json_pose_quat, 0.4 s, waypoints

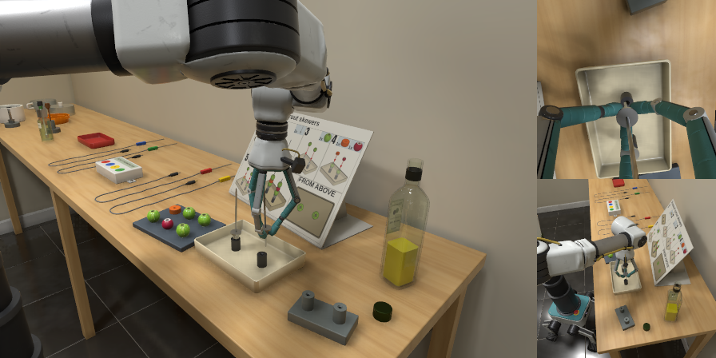R 527 -32 92, -5 1 -100, -97 22 5, 10, tips 0 -12 197, 10 5 198, -10 6 198. Camera 288 -672 474, 33 87 -36, 93 -36 0
{"arm": {"position": [0.527, -0.032, 0.092], "rotation": [0.015, 0.623, -0.782, -0.021], "gripper": 0.010, "thumb": [0.000, -0.012, 0.197], "index": [0.010, 0.005, 0.198], "middle": [-0.010, 0.006, 0.198]}}

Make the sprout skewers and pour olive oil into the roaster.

{"arm": {"position": [0.524, -0.025, 0.084], "rotation": [0.016, 0.628, -0.778, -0.022], "gripper": 0.000, "thumb": [0.000, -0.007, 0.196], "index": [-0.002, 0.000, 0.194], "middle": [0.002, 0.001, 0.194]}}
